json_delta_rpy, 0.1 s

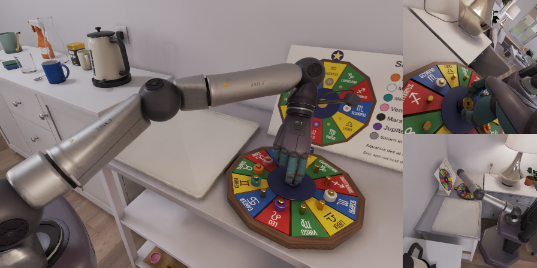R 583 -256 62, 0 0 -100, -91 -41 0, 26, tips 15 26 124, 24 67 126, 6 67 125, -10 42 58, -22 41 52. Base. Camera 133 -420 462, 56 62 -55, 73 -69 -3

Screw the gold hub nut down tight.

{"arm": {"position": {"x": -0.2, "y": -0.2, "z": -0.5}, "rotation": {"roll": -0.1, "pitch": -0.1, "yaw": 6.1}, "grip": 0.12, "thumb": {"thumb_x": -0.9, "thumb_y": -3.6, "thumb_z": 0.5}, "index": {"index_x": 0.4, "index_y": 2.6, "index_z": 0.5}, "middle": {"middle_x": 0.0, "middle_y": 2.1, "middle_z": 0.8}}}
